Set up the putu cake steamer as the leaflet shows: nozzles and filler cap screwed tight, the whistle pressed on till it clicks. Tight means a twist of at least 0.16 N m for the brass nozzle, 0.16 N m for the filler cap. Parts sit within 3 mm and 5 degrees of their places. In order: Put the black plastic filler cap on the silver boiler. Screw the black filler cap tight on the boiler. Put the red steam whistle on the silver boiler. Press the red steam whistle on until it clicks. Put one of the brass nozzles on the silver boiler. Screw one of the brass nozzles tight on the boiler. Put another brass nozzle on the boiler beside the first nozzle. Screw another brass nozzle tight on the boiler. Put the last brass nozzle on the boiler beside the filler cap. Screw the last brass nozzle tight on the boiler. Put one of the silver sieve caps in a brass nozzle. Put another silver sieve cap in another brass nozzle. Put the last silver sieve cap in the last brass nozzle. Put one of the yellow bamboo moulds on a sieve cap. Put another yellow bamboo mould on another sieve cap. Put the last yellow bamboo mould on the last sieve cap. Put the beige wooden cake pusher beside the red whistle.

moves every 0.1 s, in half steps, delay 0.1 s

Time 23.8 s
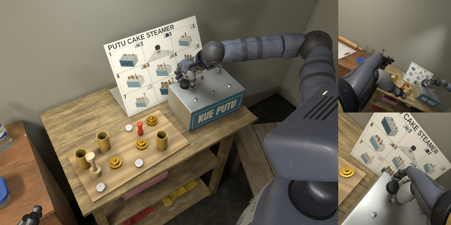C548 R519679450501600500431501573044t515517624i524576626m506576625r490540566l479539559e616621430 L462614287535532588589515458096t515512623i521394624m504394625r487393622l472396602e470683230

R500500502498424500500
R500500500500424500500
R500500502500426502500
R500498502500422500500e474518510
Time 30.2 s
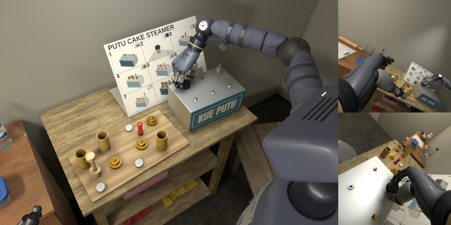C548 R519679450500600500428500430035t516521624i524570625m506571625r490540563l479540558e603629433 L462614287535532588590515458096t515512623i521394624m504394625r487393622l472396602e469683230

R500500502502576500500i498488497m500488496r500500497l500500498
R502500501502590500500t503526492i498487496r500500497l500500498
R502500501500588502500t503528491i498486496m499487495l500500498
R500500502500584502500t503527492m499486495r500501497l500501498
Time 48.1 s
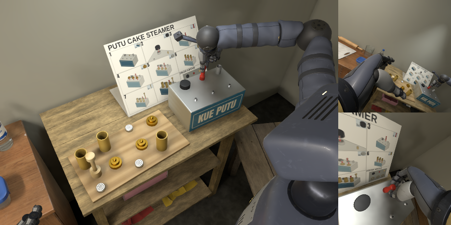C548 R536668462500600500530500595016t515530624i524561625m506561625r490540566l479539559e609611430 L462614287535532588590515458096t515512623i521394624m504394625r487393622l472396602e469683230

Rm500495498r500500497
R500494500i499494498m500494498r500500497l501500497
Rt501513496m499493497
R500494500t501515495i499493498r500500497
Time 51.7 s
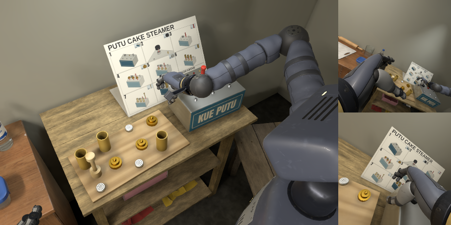C548 R499681434476595521447469579057t515511625i524583625m506582625r490540566l478539560e596618433 L462614287535532588590515458096t515512623i521394624m504394625r487393622l472396602e469683230

R463530476489472482500e464484496
R464532478489472480500e464490496
R469536481489474478500e465504498
R471538484487476479500e467516500
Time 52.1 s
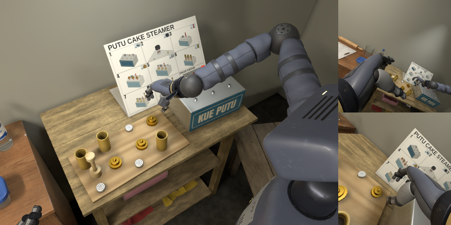C548 R491688429486598511429482568057t515511625i524583625m506582625r490540566l478539560e587616432 L462614287535532588590515458096t515512623i521394624m504394625r487393622l472396602e470683230

R479536489488482482500
R488532495490488486500
R495516497494494493500
hold
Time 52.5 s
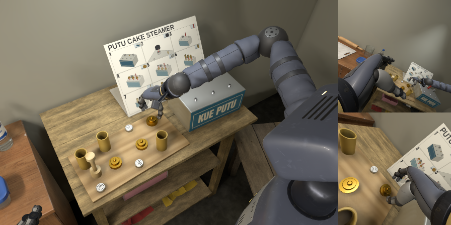C548 R486696426499600501418499557057t515511625i524583625m506582625r490540566l478539560e580619432 L462614287535532588590515458096t515512623i521394624m504394625r487393622l472396602e470683230

R502500500
hold
hold
hold
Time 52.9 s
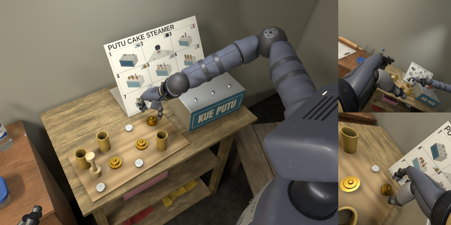C548 R486696426500600500418500557057t515511625i524583625m506582625r490540566l478539560e580619432 L462614287535532588590515458096t515512623i521394624m504394625r487393622l472396602e470683230

R500510500
R500522500
R500530500
R500532500
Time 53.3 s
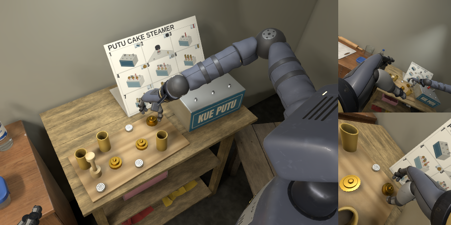C548 R486700426500600500418500557057t515511625i524583625m506582625r490540566l478539560e580620432 L462614287535532588590515458096t515512623i521394624m504394625r487393622l472396602e470683230

R500530500
R500524500t500505500i500495500m500496500
R500518502m500495500
R500512502t500505500i500495500e491500498
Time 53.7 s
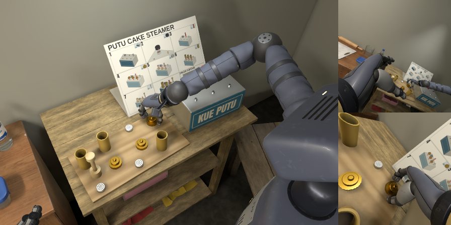C548 R486706426500600500418500557053t515513625i524580625m506581625r490540566l478539560e578624432 L462614287535532588590515458096t515512623i521394624m504394625r487393622l472396602e470683230

R500506500t500504500i500495500m500495500e496498499
Rt500504500i500495500m500495500e500498500
Rt500504500i500495500m500495500
Rt500504500i500495500m500495500
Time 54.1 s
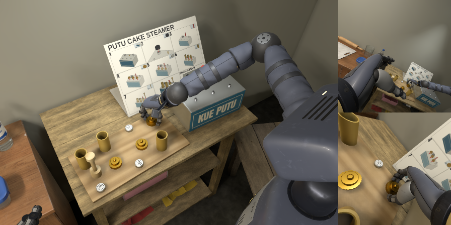C548 R486707426500600500418500557042t515517625i524574625m506575625r490540566l478539560e577624432 L462614287535532588590515458096t515512623i521394624m504394625r487393622l472396602e470683230

Rt500503500i500499500m500499500
Rt501510498i499497499m500497499r500500498l501500498
R502496500502498500500t501517497i499494499m500494498r500500497
R502480500503498503500t501518496i499492498m500493497l501500497
R502458500506496509500t501517496i499490498m500490497r500500497l501500497
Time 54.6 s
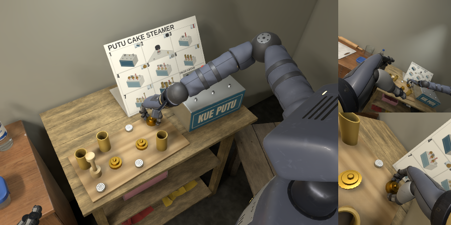C548 R487706426500600501417499556039t515520624i524574625m506574625r490540564l479539558e578624432 L462614287535532588590515458096t515512623i521394624m504394625r487393622l472396602e470683230

R504434499512490514500r500500497
R508420498514482517500l500500498
R519418502517476520500r500500497l500500498e568478502
R531422507519474520500
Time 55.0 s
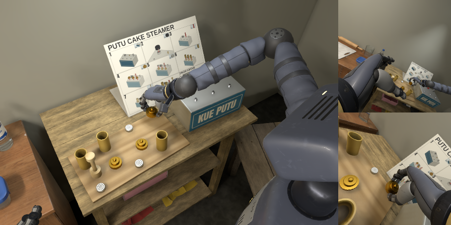C548 R487692426488599509413485547038t515519624i524573625m506573625r490540561l479539555e586621433 L462614287535532588590515458096t515512623i521394624m504394625r487393622l472396602e470683230

R548434513520474514500t501518497m500492498r500501497l500501498
R562446518518476508500
R571460522515476501500e606520487
R574472523511476493500r500501498l500501499e599532482
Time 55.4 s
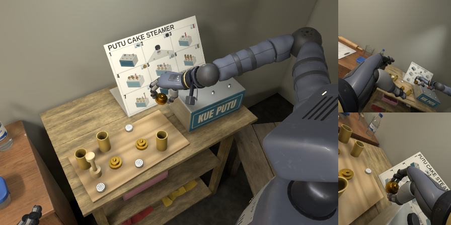C548 R498678430476595520408471526039t515519624i524573625m506573625r490541558l479540553e606619432 L462614287535532588589515458096t515512623i521394624m504394625r487393622l472396602e470683230

R576482525510476489500e593534477
R579488528509474487500
R581492528509474487500r499501499l500501499
R580494526509476487500
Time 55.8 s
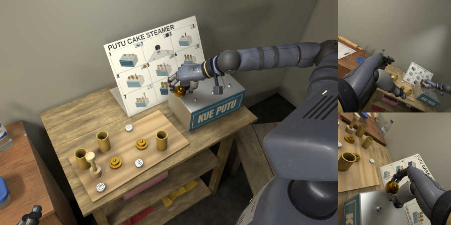C548 R516674436479595522403477507038t515519624i524573625m506573625r490542556l478541552e627626427 L462614287535532588590515458096t515512623i521394624m504394625r487393622l472396602e470683231

R580494526507476488500
R581496528507474486500
R579496528504474485500
R579496528500474482500
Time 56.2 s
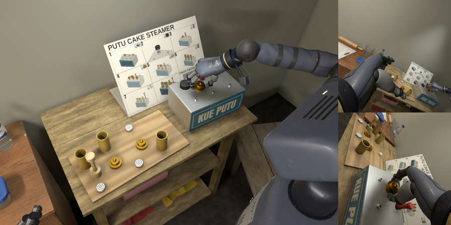C548 R534673441483596524402486487038t515519624i524573625m507573625r490542556l478542551e641635419 L462614287535532588589515458096t515512623i521394624m504394625r487393622l472396602e470683231

R579498530493474479500
R577498531485474479500e505512495
R575500531481474480500
R571504530479476482500
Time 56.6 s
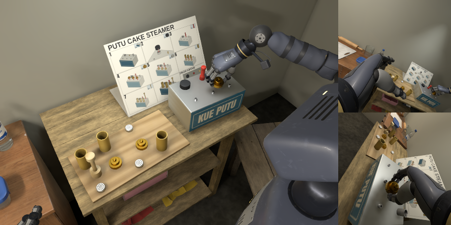C548 R551672447492599514405497469038t515519624i524573625m507573625r490542556l478542551e646639415 L462614287535532588590515458096t515512623i521394624m504394625r487393622l472396602e470683230

R555510522480482486500
R534512514483488490500
R516508508
R503504503497498497500
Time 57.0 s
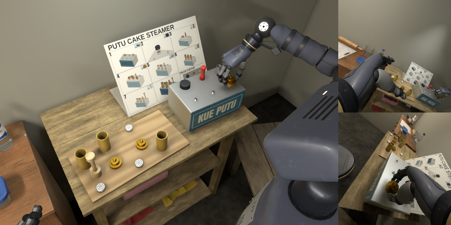C548 R562675451499600500409499458038t515519624i524573625m507573625r490542556l478542551e644638417 L462614287535532588590515458096t515512623i521394624m504394625r487393622l472396602e470683230

R500500500
hold
R500500500
R500504500
R502510501
